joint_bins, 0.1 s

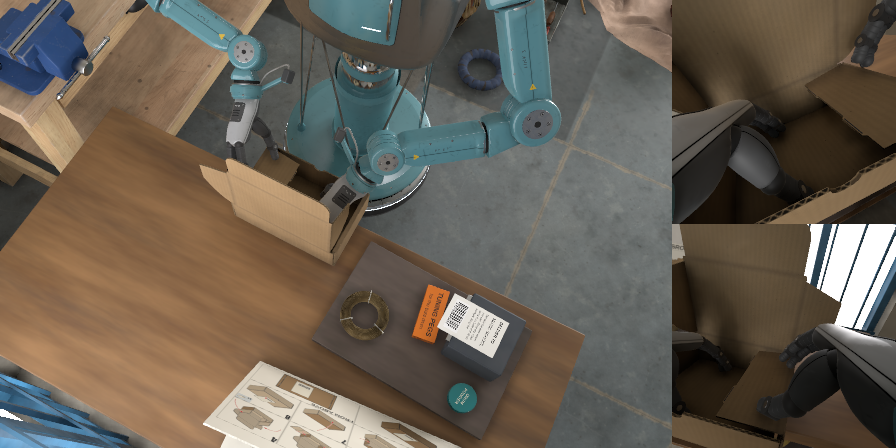R joints 59 38 -96 117 -13 -59 125, 465 -33 94, 24 55 -80, 97 -14 19, 60, tips 18 9 124, 21 84 125, 4 84 125. L joints 33 38 -60 104 11 -45 76, 480 94 20, 5 -42 -90, -100 0 -6, 88, tips 15 4 124, 21 -98 126, 4 -99 125. Torso joints 263. Base. Camera 952 346 1252, -35 -15 -92, -46 89 3

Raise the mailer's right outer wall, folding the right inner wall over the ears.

128 128 128 128 128 128 128 160 128 128 128 128 128 128 128 128 128 131 129 130 136 132 119 128 227 128 128 128 128 128 128 128 128 128 128 128 128 128
